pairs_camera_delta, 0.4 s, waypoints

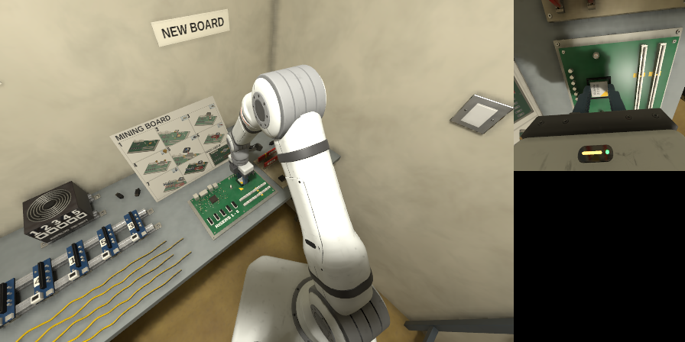R -64 33 833, 0 63 78, 64 60 -49, 31. Base. Head 11 51. Camera 694, 0 -63 -78

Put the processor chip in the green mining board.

position x=+0 y=+0 z=+0 rotation rx=+0.0 ry=+0.1 rz=+0.0 grip=+15 | base forward=+0 left=+0 turn_left=+0.0
